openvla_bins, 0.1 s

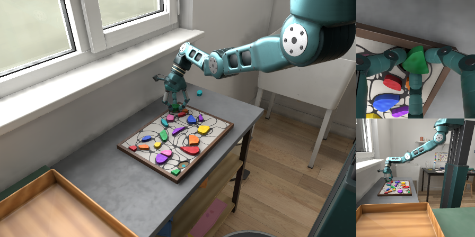R -11 -55 1165, 0 81 58, 80 -36 49, 29, tips 0 -23 152, 20 11 151, -20 11 151. Base. Camera 1447, -1 -81 -58

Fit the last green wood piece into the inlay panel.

128 122 124 128 131 129 44 128 128 128 128 128 128 128 128 128 128 128 128
